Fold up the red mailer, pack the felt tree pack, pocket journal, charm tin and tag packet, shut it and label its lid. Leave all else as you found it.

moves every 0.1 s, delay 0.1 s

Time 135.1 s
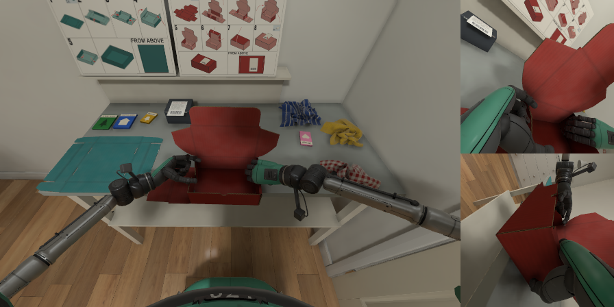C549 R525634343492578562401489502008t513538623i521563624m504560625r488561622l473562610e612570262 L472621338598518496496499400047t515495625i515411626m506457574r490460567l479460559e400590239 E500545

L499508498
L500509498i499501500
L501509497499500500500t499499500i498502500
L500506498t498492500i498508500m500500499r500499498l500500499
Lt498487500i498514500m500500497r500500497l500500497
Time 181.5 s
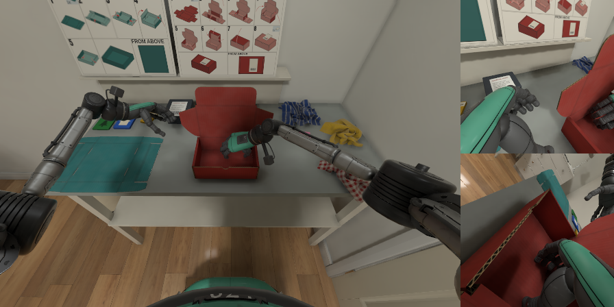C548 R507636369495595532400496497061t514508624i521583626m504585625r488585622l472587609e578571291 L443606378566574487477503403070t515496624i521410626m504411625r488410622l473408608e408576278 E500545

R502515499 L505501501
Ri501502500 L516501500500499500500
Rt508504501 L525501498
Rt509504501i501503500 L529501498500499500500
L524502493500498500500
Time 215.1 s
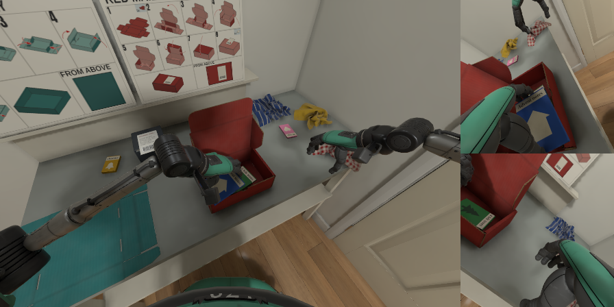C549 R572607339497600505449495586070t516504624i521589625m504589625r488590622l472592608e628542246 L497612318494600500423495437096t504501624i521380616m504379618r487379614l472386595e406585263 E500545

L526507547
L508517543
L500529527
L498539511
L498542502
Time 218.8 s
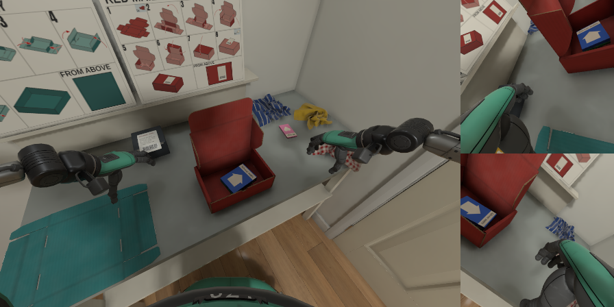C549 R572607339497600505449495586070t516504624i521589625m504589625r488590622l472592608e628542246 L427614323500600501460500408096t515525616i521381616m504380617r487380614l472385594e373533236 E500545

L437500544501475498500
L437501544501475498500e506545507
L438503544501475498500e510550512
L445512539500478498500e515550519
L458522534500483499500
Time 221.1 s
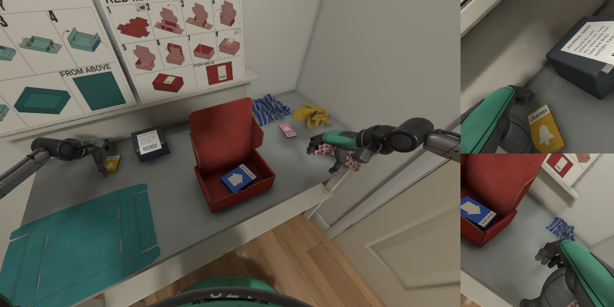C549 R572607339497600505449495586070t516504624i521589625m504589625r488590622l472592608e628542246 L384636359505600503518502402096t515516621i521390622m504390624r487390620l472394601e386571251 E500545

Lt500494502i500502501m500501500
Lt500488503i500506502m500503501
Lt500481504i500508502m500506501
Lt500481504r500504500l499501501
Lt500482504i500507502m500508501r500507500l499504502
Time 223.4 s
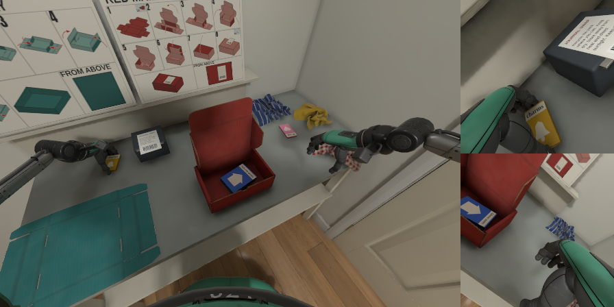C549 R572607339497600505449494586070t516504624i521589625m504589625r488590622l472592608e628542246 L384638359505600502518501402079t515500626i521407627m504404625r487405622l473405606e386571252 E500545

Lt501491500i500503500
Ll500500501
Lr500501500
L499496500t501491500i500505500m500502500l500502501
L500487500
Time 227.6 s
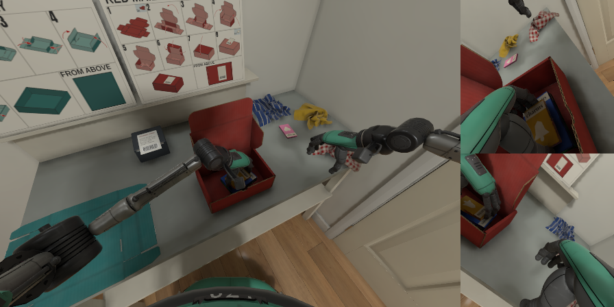C549 R572607339497600505449495586070t516504624i521589625m504589625r488590622l472592608e628542246 L509631337497600504423500436076t515498625i521407626m504406625r488406621l473409609e423591270 E500545

hold
Lt500494500i500504500m500501499r500501500
L500498499t501500500i500501500m500501500r500500501
L501498498t500501500i500499500m500499500r500499500l500499500
L501498498t500501500i500498500m500498500r500498500l500498499
L501498498t500501500i500497500m500497500r500497499l500497499
L500494498t500502500i500497500m500496500r500497500l500496498
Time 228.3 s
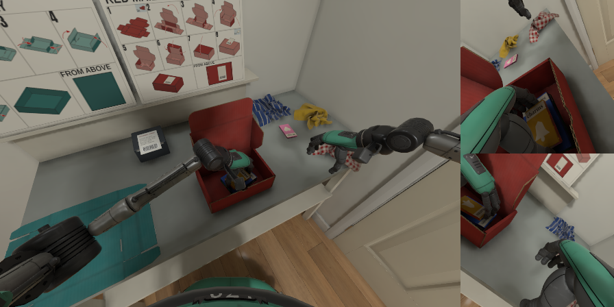C549 R572607339497600505449495586070t516504624i521589625m504589626r488590622l472592608e628542246 L509630337497600504423500436080t515500625i521405626m504404625r488404622l473409608e423591270 E500545

L500477499t500507500i500494500m500493500r500493500l500492497
L500459498t500507500i500495500l499492497
L501455484i500496500l499493497
L499465467t500502499l499495497
L483480455
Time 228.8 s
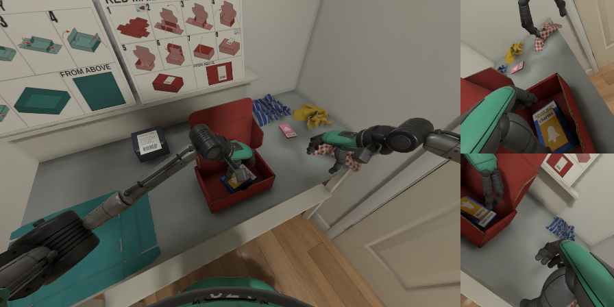C549 R572607339497600505449495586070t516504624i521589625m504589625r488590622l472592608e628542246 L509614330497600504423500436095t515507624i521398625m504398625r488397622l472400604e421589271 E500545

L464493452
L446500457t500501500
L436501464
L431501468
L430500472500499501500e432436451
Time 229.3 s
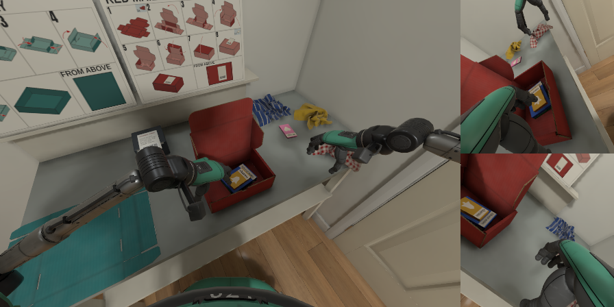C549 R572607339497600505449494586070t516504624i521589625m504589625r488590622l472592608e628542246 L486612311498600504423501436096t515509624i521398625m504398625r488397622l473402605e400585255 E500545

L430498486500497500500
L431496504499494499500
L438494526499491498500
L445493542500488498500
L450493551500486498500
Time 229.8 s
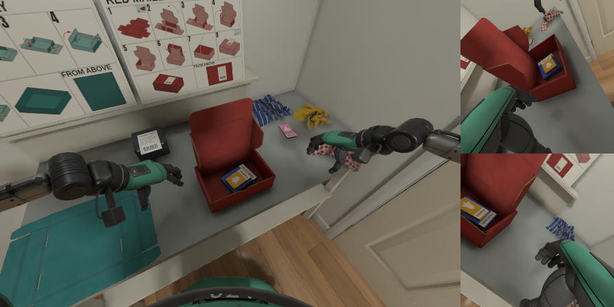C548 R572607340497600505449494586070t516504624i521589625m504589625r488590622l472592608e628542246 L452610312499600504430502428096t515509624i521398625m504398625r488397622l473402605e374547238 E500545

L451492552500485498500
L452492552500486497500
L455493548501487497500
L471496530501492499500
L489499511
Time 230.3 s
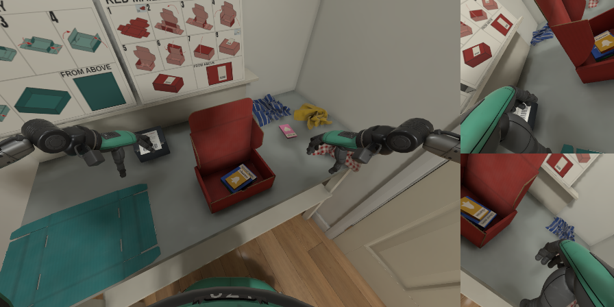C549 R572607339497600505449495586070t516504624i521589625m504589625r488590622l472592608e628542246 L428607338504600504450505414096t515509624i521398625m504398625r488397622l473402605e376551241 E500545

L499500501500499501500
L501500499
hold
hold
hold
Rt499499501i501502500
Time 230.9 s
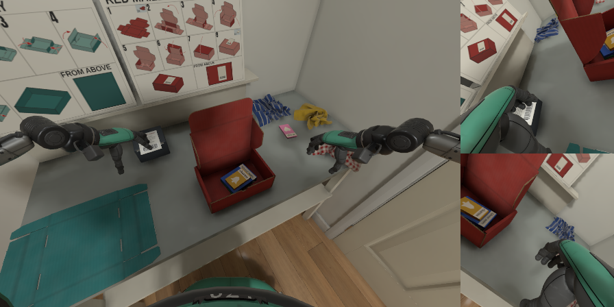C549 R572607339497600505449495586070t516504624i521589625m504589625r488590622l472592608e628542246 L427607338503600504451505413096t515509624i521398625m504398625r488397622l473402605e376552241 E500545

Rt499489500i501513497m500507499r500503499
Rt499476495i500527491m500521494r500514497l499507497
Rt500467486i500533485m500532488r500524493l499516492
Rt500471483i500527484m500529486r500533486l498528481
Rt498483487l498525479
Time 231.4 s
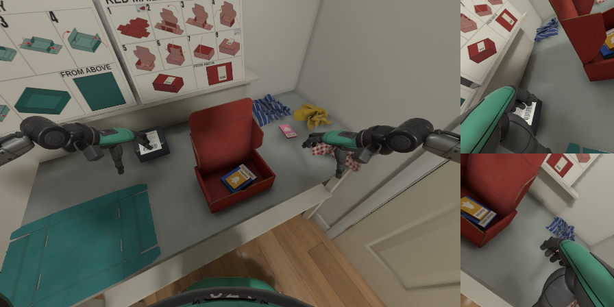C549 R572607339497600505449495586096t515475617i521620614m504615618r488608617l471603603e628542246 L427607338503600504451505413096t515509624i521398625m504398625r488397622l473402605e376552241 E500545

Rt500493493i500506495m500511493
Rt501498497r500507495
hold
Rl499504496 B501497502
B503488510
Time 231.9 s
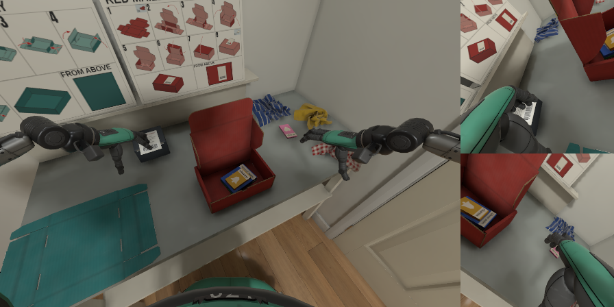C549 R572607339497600505449495586096t515464606i521629607m504630608r487630605l470622587e628542246 L427607338503600504451505413096t515509624i521398625m504398625r488397622l473402605e376552241 E500545

B506474522
B510461534
B513450543
B516443550
B517439553
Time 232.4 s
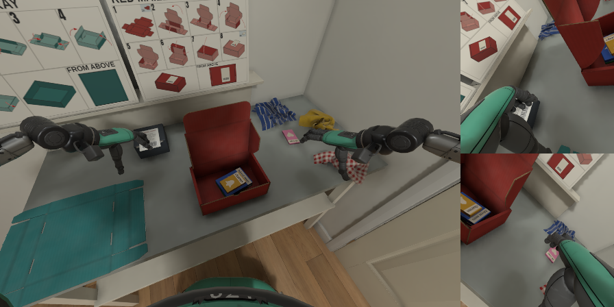C548 R572607340497600505449494586096t515464606i521629607m504630608r487630605l469625584e628542246 L427607339503600504451505413096t515509624i521398625m504398625r488397622l473402605e375552241 E500545

B517439553
B516442551
B514449545
B511458536
B507471525
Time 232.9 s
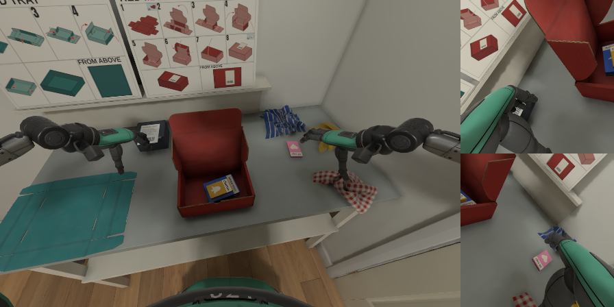C549 R572607339497600505449494586096t515464606i521629607m504630608r487630605l469625584e627542246 L427607338502600504451505413096t515509624i521398625m504398625r488397622l473402605e374552241 E500545

B504485514
hold
hold
hold
hold
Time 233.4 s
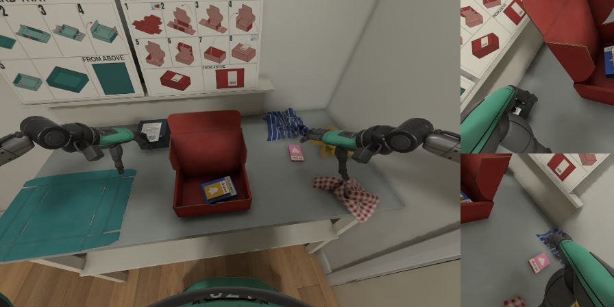C548 R573607339497600505449495586096t515464606i521629607m504630608r487630605l469625584e629542246 L427607338503600504451505413096t515509624i521398625m504398625r488397622l473402605e376552241 E500545

hold
hold
hold
hold
hold
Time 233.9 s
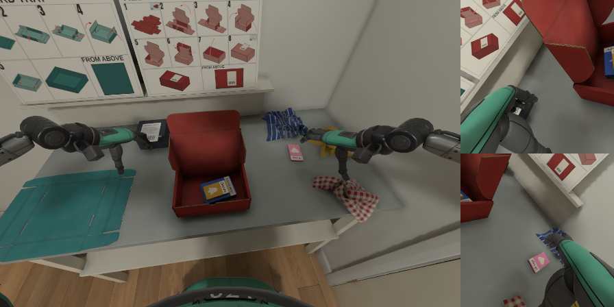C549 R572607339497600505449495586096t515464606i521629607m504630608r487630605l469625584e628542246 L427607338503600504451505413096t515509624i521398625m504398625r488397622l473402605e376552241 E500545

hold
R498506525499512501500t500503504i500496504m500496504r500496503l501497503
R495512550498524502500t500509508i500491508m500490508r500491508l502493508
R492515564498529502500t500511509i500489509m500488510r500488510l502491509
R492516563498529501500t500510507i500488509m500487509r500489509l501493508
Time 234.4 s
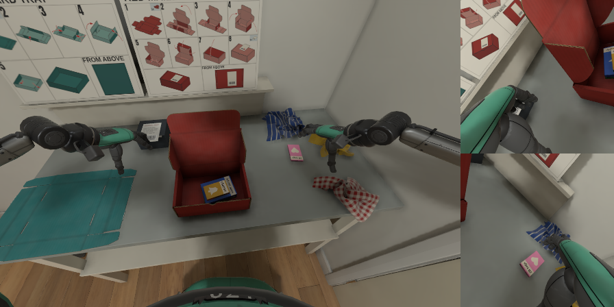C548 R571610352496600503468496595096t515469611i521624612m504624614r487624610l471620589e625549254 L427607339503600504451505413096t515509624i521398625m504398625r488397622l473402605e375552241 E500545

R494522554499524501500t500507505i500488508m500488508r500488508l501491508
R496529542500518501500t500505503i500492505m500494503r500494504l500491507
R498536527500510500500t500504502i500495503m500495503r500494503l500495504
R499536516t500504502i500497502l500497502e482513513
R500525507t500505503i500499500m501500500r500498501
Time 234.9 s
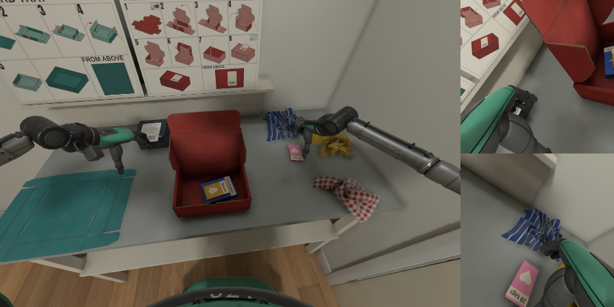C549 R569626375494600501500499600096t515481619i521610622m504610623r488610620l472609599e607565274 L427607338503600504451505413096t515509624i521398625m504398625r488397622l473402605e376552241 E500545

Rt500502500i500495502m500498501
Rt500499500i500499500m500499500
Rt500504501i500499500
Rt500513504i500496501m500497500
Rt500523505i500491503m500495501
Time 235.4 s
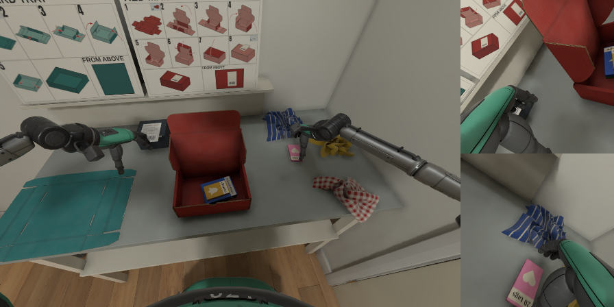C548 R569629375495600502500498600096t515487622i521606623m504608623r488610620l472608600e607565274 L427607338503600504451505413096t515509624i521398625m504398625r488397622l473402605e376552241 E500545

R501500500t500520504i500491503
R501500500t500490497i500506498m500503500
Ri500509497
Rt500483496
hold
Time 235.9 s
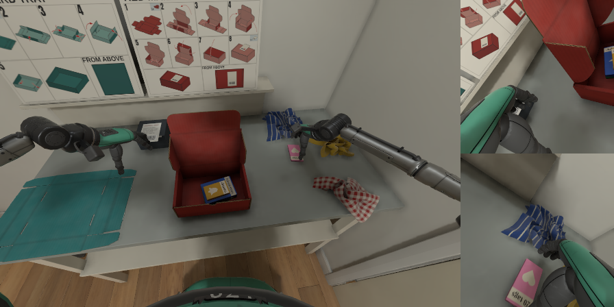C548 R569629375495600502500498600096t515488622i521607623m504609624r488610620l472608600e607565274 L427607338503600504451505413096t515509624i521398625m504398625r488397622l473402605e376552241 E500545

hold
R501510502500502500500
R501520503500504500500
R500522502
R501516501
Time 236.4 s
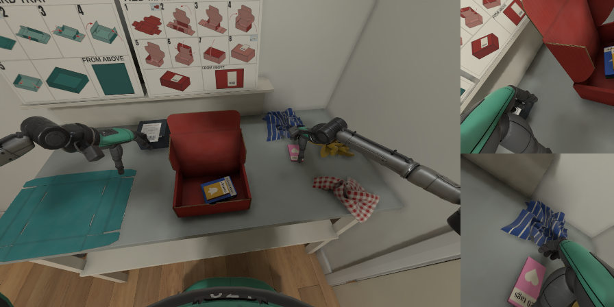C548 R569634376495600502503498600096t515485621i521608622m504609624r488610620l472608600e605567275 L427607338503600504451505413096t515509624i521398625m504398625r488397622l473402605e376552241 E500545

R500508500
hold
hold
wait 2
R500501500
R500503500
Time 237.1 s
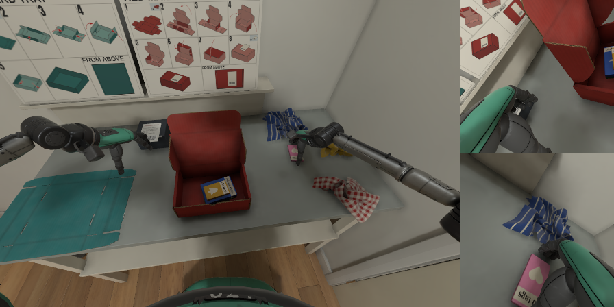C548 R569637376495600502503498600096t515485621i521608622m504609624r488610620l472608600e604569275 L427607338503600504451505413096t515509624i521398625m504398625r488397622l473402605e376552241 E500545

R500503500
R500504499
hold
Rt500501500i500501499
Rt500506502i500499501m500499501
Rt500511503i500496502m500497501
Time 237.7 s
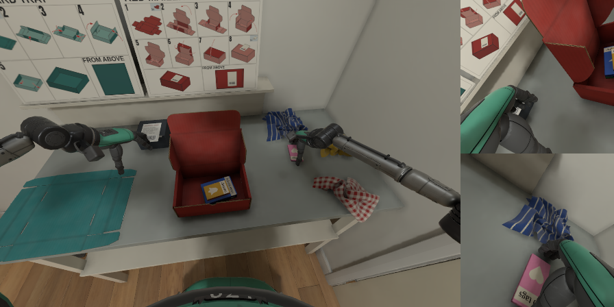C548 R569638377495600503503497600096t515485621i521609622m504609623r488610620l472608600e604569275 L427607339503600504451505413096t515509624i521398625m504398625r488397622l473402605e376552241 E500545

Rt500516504i500492503m500496501
Rt500513503i500494502
Rt500508502i500499500m500497501
R501505500t500502500m500499500
Rt500507503i500499501m500495502r500492502l500493504
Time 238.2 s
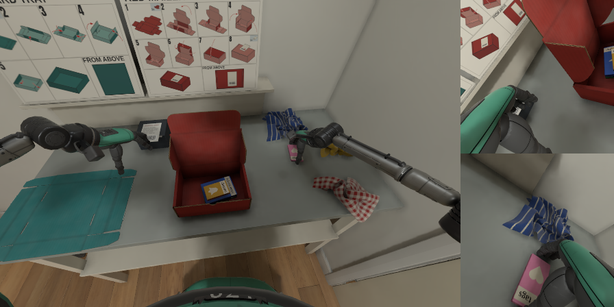C548 R569638377495600502503498600096t515492624i521603625m504608624r488610620l472608600e603569276 L427607339503600504451505413096t515509624i521398625m504398625r488397622l473402605e376552241 E500545

R501504500t500515504i500491503m500489502r500490502l500492505
Rr500487501l500490506
hold
R500505499
R500504499t501512502m500496501r500498500
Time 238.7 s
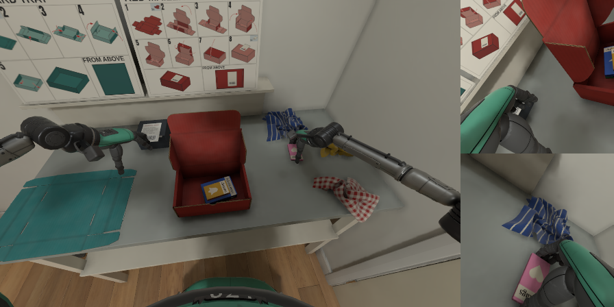C548 R569637377495600503503497600089t515496625i521598626m504602625r488598621l472597606e604569275 L427607339503600504451505413096t515509624i521398625m504398625r488397622l473402605e376552241 E500545

hold
hold
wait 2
R501499499
R501490498
R500471496500500500500t499510501i499494501m500498500r500497501
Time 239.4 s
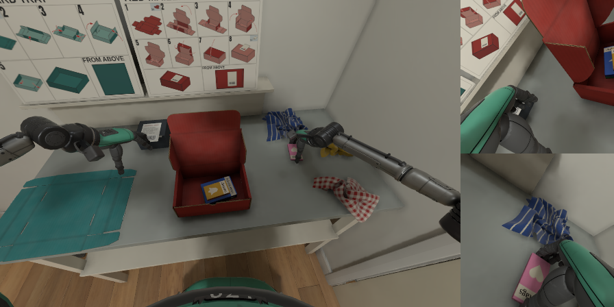C548 R569637376495600502503498600086t515498626i521599626m504599626r488598621l472596607e604568275 L427607338503600504451505413096t515509624i521398625m504398625r488397622l473402605e376552241 E500545

R499455491500498500500
R494454480500489500500
R489464470500480500500
R484478463500472499500
R482488461500468499500
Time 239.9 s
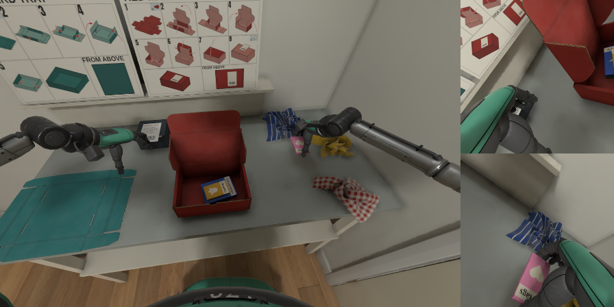C548 R566618367495600502484497599086t515498625i521599626m504599626r487598622l472596607e615560267 L427607339503600504451505413096t515509624i521398625m504398625r488397622l473402605e376552241 E500545

R480494460500467499500
R480495460499467500500
R480494460499467500500i500493501r501498500
R480494460500467499500
R480495460500467499500
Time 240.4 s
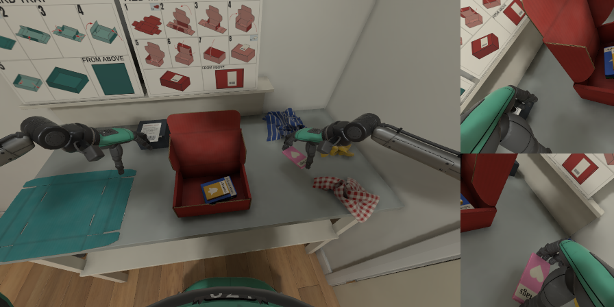C548 R557615349497600501437498578086t515498625i521599626m504599626r487598622l472596607e620556261 L427607338503600504451505413096t515509624i521398625m504398625r488397622l473402605e376552241 E500545

R479495460499467499500
R474494459500467500500
R467494459500467500500e498500505
R455495462500472499500
R443496467501478499500
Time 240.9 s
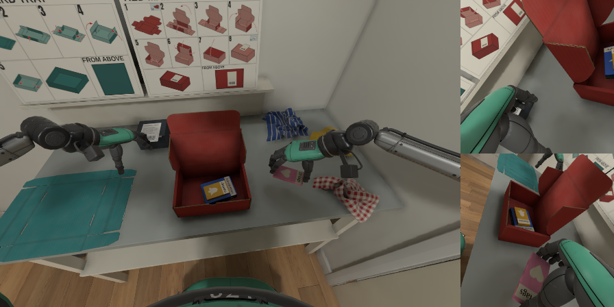C548 R545612328499600501405499530086t515498625i521598626m504599626r488598621l472596607e621554259 L427607338503600504451505413096t515509624i521398625m504398625r488397622l473402605e376552241 E500545

R435497475501487500500
R432498484501495500500
R431499488502499500500
R431499491e460519535
R435500500502500500500r500497501
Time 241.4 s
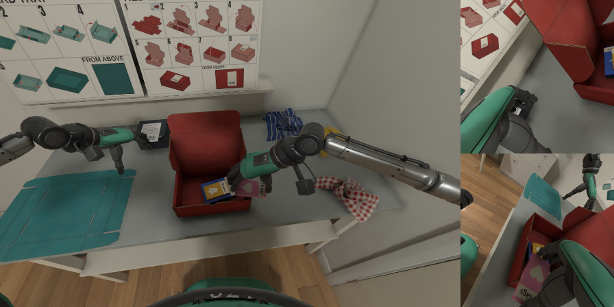C549 R509611315501600503400500509086t515498625i521598626m504599626r488598621l472596607e604566277 L427607338503600504451505413096t515509624i521398625m504398625r488397622l473402605e376552241 E500545

R442503512502500500500
R459511524
R476520529
R490530521501500501500i500494501r500498500
R498535508
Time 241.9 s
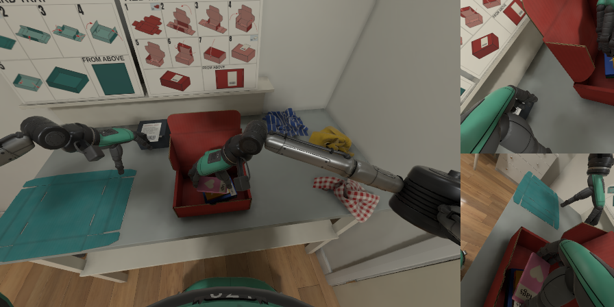C549 R487616323501600504400501509086t515498625i521598626m504599626r488598622l472596607e587571287 L427607338503600504451505413096t515509624i521398625m504398625r488397622l473402605e376552241 E500545

R502530501
R502520500
R501509500
R500503500
hold
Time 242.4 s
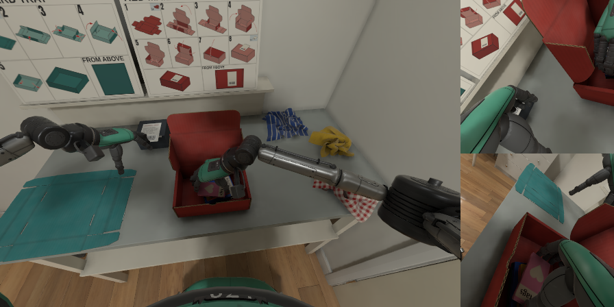C548 R486628325500600505400500509086t515498625i521598626m504599626r488598622l472596607e585575285 L427607338503600504451505413096t515509624i521398625m504398625r488397622l473402605e376552241 E500545

hold
R500499499t500508501i500495501
Rt500503501i500498501m500499500r500499500
R500499499t500499500i500501500m500501500r500501500
R501499499t500499500i500501500m500502500r500502500l500501499
R501498499t500499500i500502500m500503500r500503500l500502499
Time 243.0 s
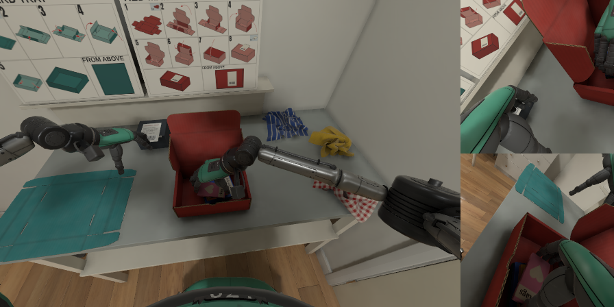C548 R486628325500600505400500509089t515496625i521600626m504600626r488599622l472596607e585575285 L427607338503600504451505413096t515509624i521398625m504398625r488397622l473402605e376552241 E500545

R500495498t500498500i500502500m500503500r500503500l500503499
R499477498t500495498i500505498m500506499r500507499l499507497
R500459495t500494498i500505498l499509495
R509456480500501500500t500495498e519484501
R522465466500503500500t500496499r500502500
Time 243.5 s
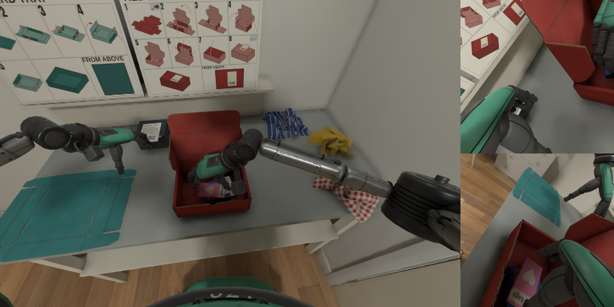C549 R486619324500600506400500509096t515491624i521602625m504606625r487606621l472601604e586572286 L427607338503600504451505413096t515509624i521398625m504398625r488397622l473402605e376552241 E500545

R539471470500510502500l500503498
R552472482500518503500
R559471495500524504500
R558470504500526505500
R552466512501527505500
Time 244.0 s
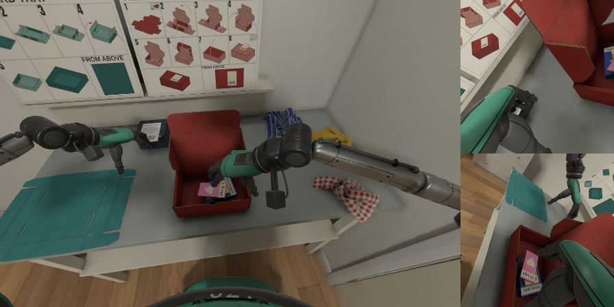C549 R506602313497600507405495532096t515487623i521602625m504607625r487608621l472603603e609564273 L427607338503600504451505413096t515509624i521398625m504398625r488397622l473402605e375552241 E500545

R544461517501528504500
R535457522501529504500
R529455526501529505500
R526453529501529505500
R523456527501527504500e501487506
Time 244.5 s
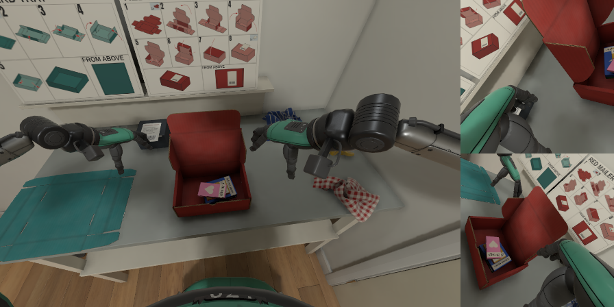C549 R528582322493599512433486573096t515487623i521602625m504607625r487608621l473603603e622550260 L427607338503600504451505413096t515509624i521398625m504398625r488397622l473402605e376552241 E500545

R514471517501517502500
hold
R501499501
R500500500500500500500
hold
hold
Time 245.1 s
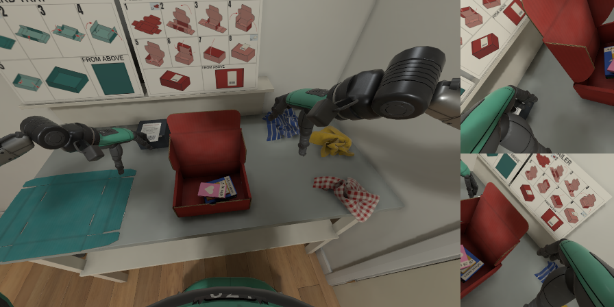C549 R534569329492598515455483587096t515487623i521602625m504607625r487608621l473603603e622547261 L427607338503600504451505413096t515509624i521398625m504398625r488397622l473402605e376552241 E500545

hold
hold
hold
Ri500504499
Rt501501501m500500501r500499500l499502499
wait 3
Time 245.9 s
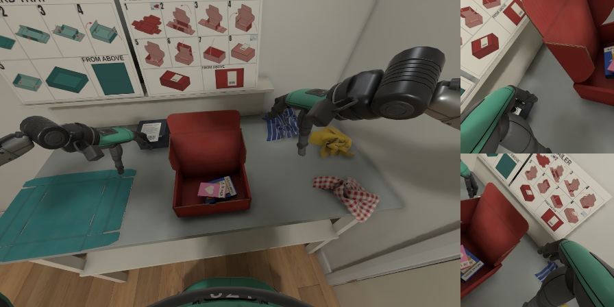C549 R534569329492598515454483587096t516488623i521606624m504607626r487607621l472605602e622547261 L427607338503600504451505413096t515509624i521398625m504398625r488397622l473402605e376552241 E500545

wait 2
Li499499500m500507500r500501500
Lt500501499i497498499m500531493r499519499l499503501
Lt500503499i495497498m501552472r500549485l502533502
Lm502548455r502557460l506557482
Lt500503499i497496498m501526462r503540448l506551458
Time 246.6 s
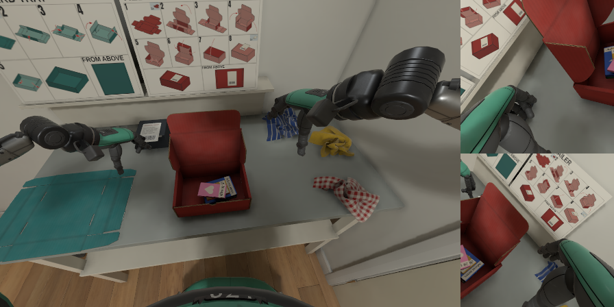C549 R534569329492598515454483587096t516488623i521606624m504607626r487607621l472605602e622547261 L427607338503600504451505413075t515510623i517399625m505441608r487434614l474423610e376552241 E500545

Lr502514461l503524453
Ll500503473
Lm500501495l500499492
Ll501500498
Lm500500497r500500499l501500498
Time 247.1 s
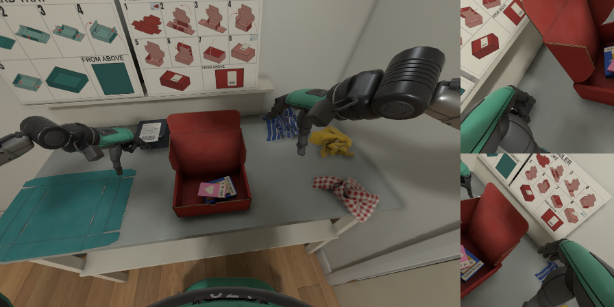C549 R534569329492598515454483587096t516488623i521606624m504607626r487607621l472605602e622547261 L427607338503600504451505413069t515512623i515399625m506457575r490460567l479461562e376552241 E500545

hold
hold
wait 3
R489495508501504500500t499505502i500495502m500498500r500497501l500499501 L499502497500511499500t500494502i500501500
R478491517501508500500t499511502i500489502m500492500r500491501l501495503 L497504495499522498500t500487502i500506500
R470489522501510500500t500514501i500486501m500488500r500487500l501491504 L495506496499527497500t500484501i500510500
